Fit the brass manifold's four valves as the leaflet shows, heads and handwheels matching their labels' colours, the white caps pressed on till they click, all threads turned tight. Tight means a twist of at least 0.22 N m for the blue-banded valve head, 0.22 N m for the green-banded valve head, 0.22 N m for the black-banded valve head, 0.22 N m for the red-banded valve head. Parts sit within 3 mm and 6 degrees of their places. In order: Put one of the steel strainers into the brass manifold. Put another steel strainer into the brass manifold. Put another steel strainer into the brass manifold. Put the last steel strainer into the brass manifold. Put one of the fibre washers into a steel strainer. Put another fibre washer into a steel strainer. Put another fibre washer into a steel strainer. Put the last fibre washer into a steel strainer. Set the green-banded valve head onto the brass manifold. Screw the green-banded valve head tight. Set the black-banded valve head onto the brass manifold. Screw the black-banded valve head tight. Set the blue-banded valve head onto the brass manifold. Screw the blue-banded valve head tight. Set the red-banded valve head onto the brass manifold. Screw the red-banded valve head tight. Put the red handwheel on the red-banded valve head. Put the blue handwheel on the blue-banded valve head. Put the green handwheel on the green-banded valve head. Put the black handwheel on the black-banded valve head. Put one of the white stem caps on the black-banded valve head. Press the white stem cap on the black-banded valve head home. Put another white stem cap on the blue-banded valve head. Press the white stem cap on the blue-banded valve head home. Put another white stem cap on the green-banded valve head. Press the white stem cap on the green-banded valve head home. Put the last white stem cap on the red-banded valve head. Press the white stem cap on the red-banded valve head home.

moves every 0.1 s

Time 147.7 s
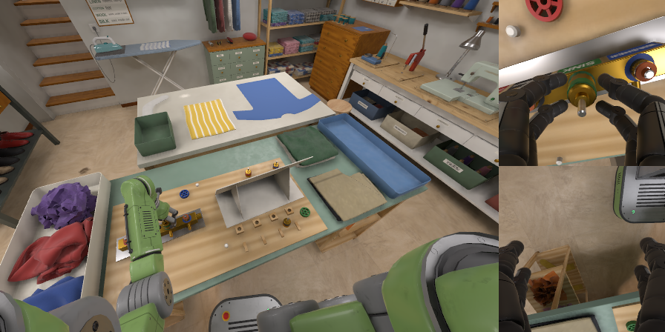C550 R620668263500600500401500490126t518426647i518574647m482574647r482426647e547621249 L410685330500600500599500514034t518525647i518475647m482475646r482526647e440631259

L500499499500453500500r500499500
L500499499500443500500
L500500499500442500500
L500500499500442500500
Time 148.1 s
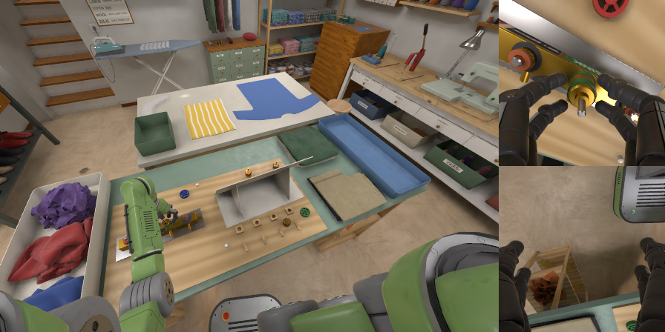C550 R620668263500600500401500490126t518426647i518574647m482574647r482426647e547621249 L410685329500600500555500583034t518525647i518475647m482475647r482525647e440633259

L500499499500441500500
L500499499500441500500
L500499499500441501500
L500500499500441501500
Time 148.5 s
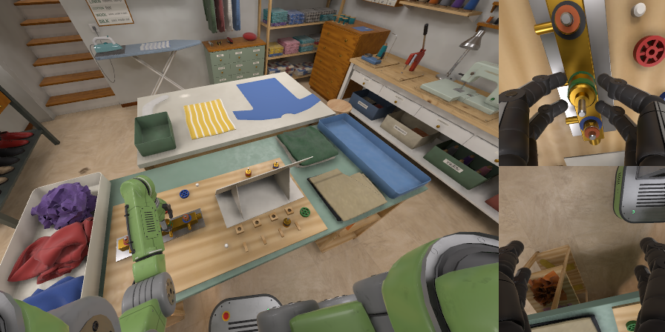C550 R620668263500600500401500490126t518426647i518574647m482574647r482426647e547621249 L410685329500600500470500595034t518525647i518475647m482475647r482525647e439636260

L500500499500442500500
L500500499500442500500
L500499499500441500500
L500499499500442500500
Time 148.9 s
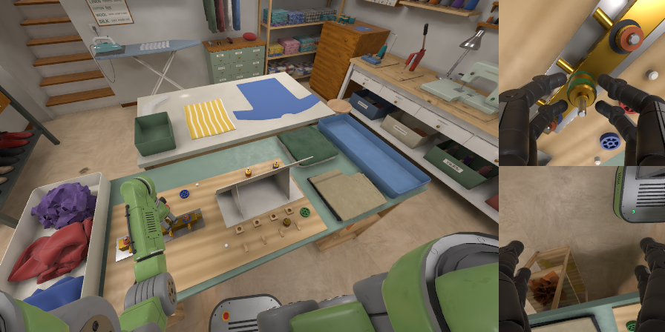C550 R620668263500600500401500490126t518426647i518574647m482574647r482426647e547621249 L410685329500600500407500537034t518525647i518475647m482475647r482525647e439638260

L500499499500442500500
L500500499500441500500
L500500499501441500500
L500500499500442500500
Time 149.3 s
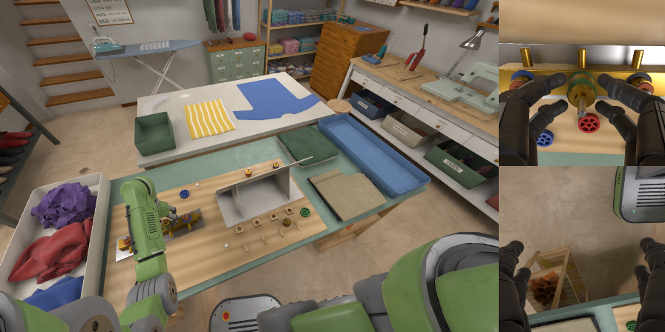C550 R620668263500600500401500490126t518426647i518574647m482574647r482426647e547621248 L410685329500600500413500451034t518525647i518475647m482475647r482525647e439641260

L500499499500441500500
L500499499500441500500
L500499499500442500500
L500500499500441500500
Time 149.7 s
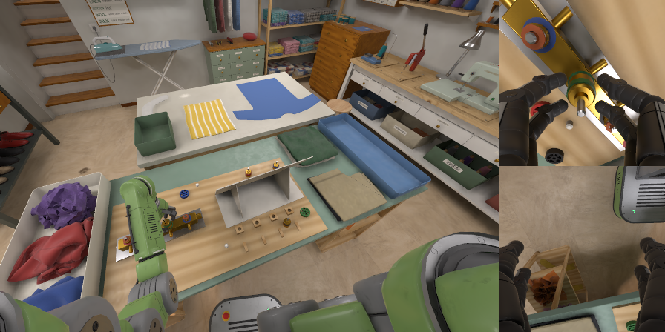C550 R620668263500600500401500490126t518426647i518574647m482574647r482426647e547621249 L410685329500600500484500401034t518525647i518475647m482475647r482525647e439642261

L500499500501441500500
L500499499500442500500
L500499499500442500500
L500500499500442500500
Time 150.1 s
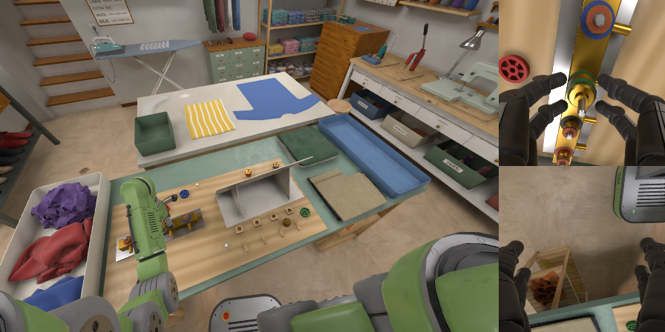C550 R620668263500600500401500490126t518426647i518574647m482574647r482426647e547621249 L410685329500600500566500425034t518525647i518475647m482475647r482525647e439643261

L500500499501446500500
L500499499500466500500
L500499499500488500500
hold
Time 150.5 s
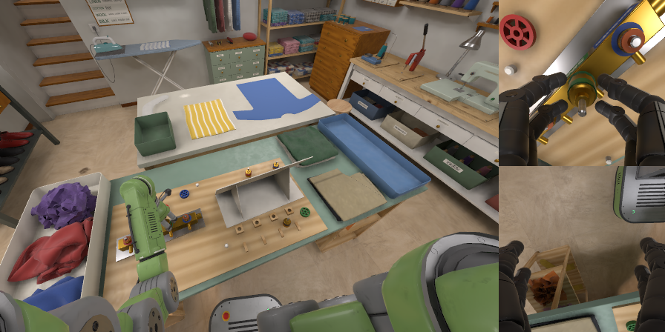C550 R620668263500600500401500490126t518426647i518574647m482574647r482426647e547621248 L410685329500600500591500458034t518525647i518475647m482475647r482525647e439644262

hold
Lt500497500i500503500m500503500r500497500
Lt500495500i500506500m500505500r500495500
Lt500495500m500505500r500495500
L500499499500501500500t500495500i500506500m500505500r500495500
Lt500495500i500506500m500505500r500495500
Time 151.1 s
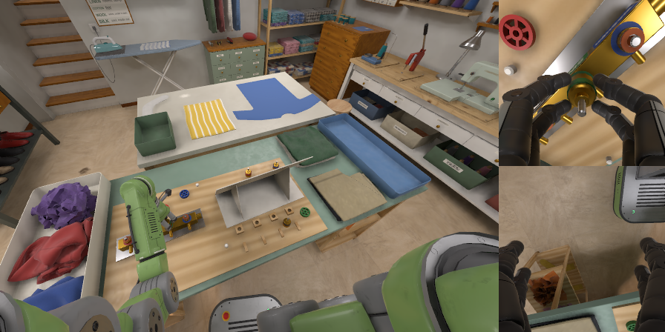C550 R620668263500600500401500490126t518426647i518574647m482574647r482426647e547621248 L410685329500600500590500457022t518519647i518481647m482480647r482520647e439644261

Lt500495500i500506500m500505500r500495500
Lt500497500i500506500m500505500r500495500
L500500499500501500500t500498499i500503499m500502499r500498499
Lt500494498i500508497m500508497r500492497
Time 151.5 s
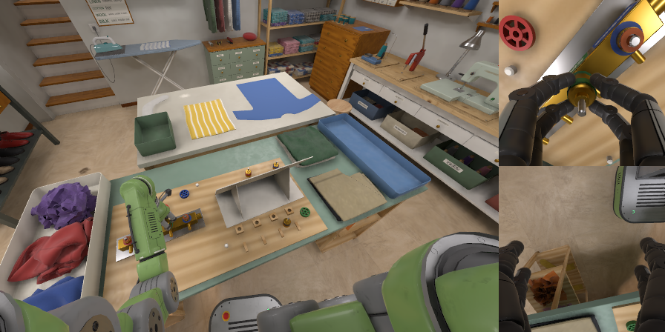C550 R620668263500600500401500490126t518426647i518574647m482574647r482426647e547621248 L410685329500600500590500457015t518516647i518485648m482483647r482516647e439644261

L500500499500504500500t500490495i500514493m500514494r500486494
L500499499500524500500t500490496i500514494
L500499499500545500500t500493497i500511495m500511496r500490496
L500499499501554500500r500490496
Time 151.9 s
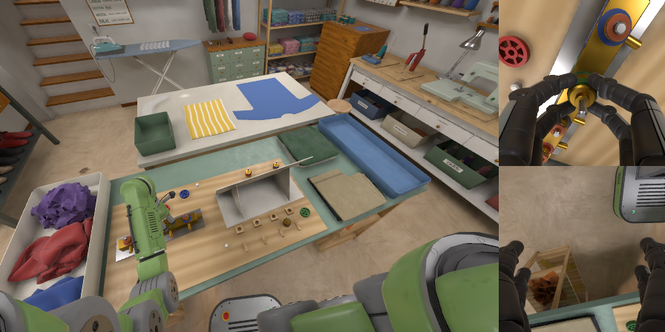C550 R620668263500600500401500490126t518426647i518574647m482574647r482426647e547621248 L410685329500600499570500428011t519513646i518487646m482486646r482514646e439643261

L500499499501555500500t499492497i500513495m500512495r500488495
L500499499500555500500t499491496i500514494m500514494r500486494
L500499499500556500500i500515493m500515494r500485494
L500499499500556500500t499491496
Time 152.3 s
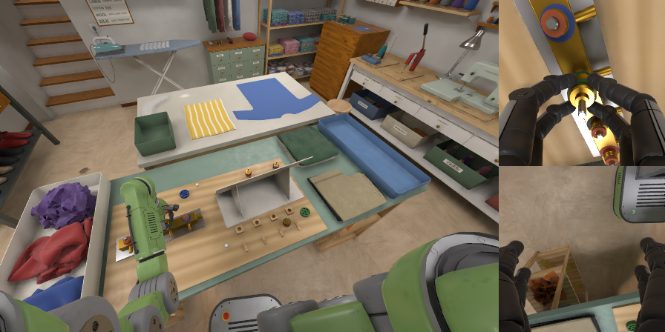C550 R620668263500600500401500490126t518426647i518574647m482574647r482426647e547621248 L410685329500600500493500400010t519513645i518487646m482486646r482514646e439643261

L500498499500556500500
L500498499500556500500i500515494
L499499499500556500500
L499498499500555500500
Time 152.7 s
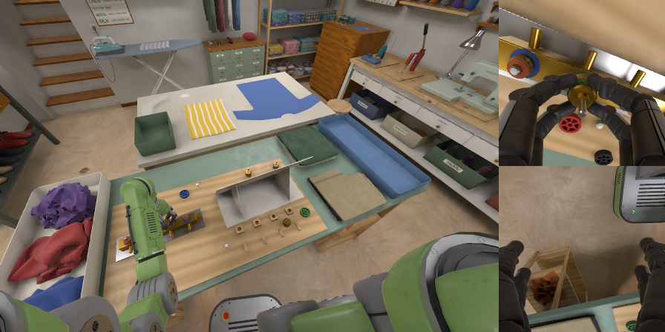C550 R620668263500600500401500490126t518426647i518574647m482574647r482426647e547621248 L410686329500600500421500439010t519513645i518487646m482486646r482514645e439641260

L500498499500556500500
L500499499500556500500
L500499499500556500500
L500498499500555500500
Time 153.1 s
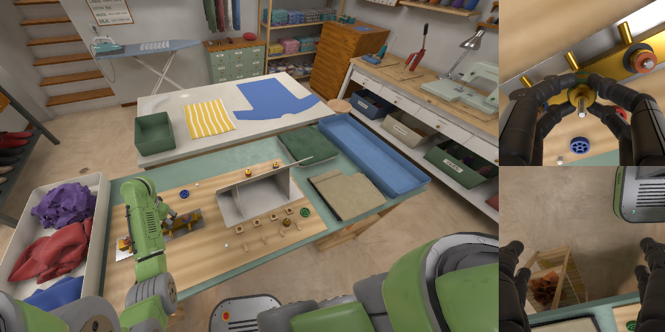C550 R620668263500600500401500490126t518426647i518574647m482574647r482426647e547621248 L410686329500600500402500519010t519513645i518487646m482486646r482514646e439639260

L500498499500555500500
L500499499501556500500
L500498499501556500500
L500498499500555500500
